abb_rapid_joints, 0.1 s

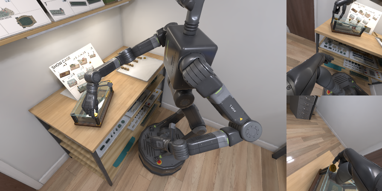R joints 63 2 -68 61 74 -58 -30, 513 130 127, 3 4 -100, 21 98 4, 16, tips 14 25 124, 16 69 125, 7 44 71, -10 42 63, -21 40 57. L joints -51 27 27 123 86 -63 -6, 153 259 54, -21 -73 -66, -97 9 21, 96, tips 15 12 123, 21 -106 124, 4 -106 125, -13 -107 122, -28 -104 102. Torso joints 395. Base. Camera 286 685 804, -8 -71 -70, -99 10 1
T_ROB_R: MoveAbsJ [62.6,1.8,-67.9,61.1,73.7,-57.5,-30.2], vmax, fine, tool0;
T_ROB_R: g_MoveTo 16.3;
T_ROB_R: Set_thumb [14.5,25.2,123.7];
T_ROB_R: Set_index [15.8,68.5,125.2];
T_ROB_R: Set_middle [6.9,44.3,71.2];
T_ROB_R: Set_ring [-9.9,42.0,63.1];
T_ROB_R: Set_little [-21.2,40.4,56.5];
T_ROB_L: MoveAbsJ [-50.6,26.5,26.8,123.0,86.4,-62.8,-5.8], vmax, fine, tool0;
T_ROB_L: g_MoveTo 96.0;
T_ROB_L: Set_thumb [15.1,12.0,123.1];
T_ROB_L: Set_index [21.1,-105.7,124.2];
T_ROB_L: Set_middle [4.0,-106.2,125.3];
T_ROB_L: Set_ring [-12.5,-106.9,121.5];
T_ROB_L: Set_little [-28.1,-104.4,102.2];
Set_torso [395.3];
Set_base [0.0,0.0,0.0];

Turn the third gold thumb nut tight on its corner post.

T_ROB_R: g_MoveTo 13.8;
T_ROB_R: Set_thumb [1.5,28.1,123.7];
T_ROB_R: Set_index [27.9,65.5,125.2];
T_ROB_R: Set_middle [6.9,44.2,71.3];
T_ROB_R: Set_ring [-9.9,42.0,62.3];
T_ROB_R: Set_little [-21.7,40.4,56.6];
